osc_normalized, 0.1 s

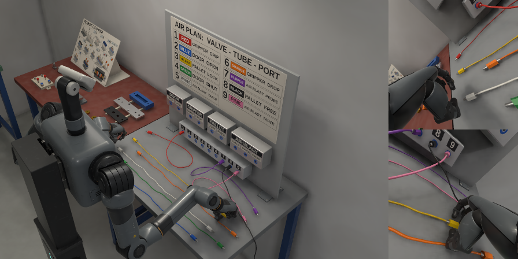R 513 -287 -1, 1 1 -100, 98 -18 0, 13, tips 17 26 107, 26 67 109, 6 44 75, -13 40 67. L 366 386 49, -2 19 -98, -94 -34 -5, 9, tips 17 -29 108, 25 -64 109, 6 -44 75, -13 -40 67. Base. Camera -334 -1164 1485, 47 61 -63, 79 -61 0

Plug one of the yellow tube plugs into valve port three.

[0.000, 0.000, 0.000, 0.000, 0.000, 0.000, 0.73, 0.000, 0.000, 0.000, 0.000, 0.000, 0.000, 0.000, 0.000, 0.000, 0.000, 0.000, 0.000, 0.000, 0.000, 0.000, 0.000, 0.000, 0.000, 0.82, 0.000, 0.000, 0.000, 0.000, 0.000, 0.000, 0.000, 0.000, 0.000, 0.000, 0.000, 0.000, 0.000, 0.000, 0.000]
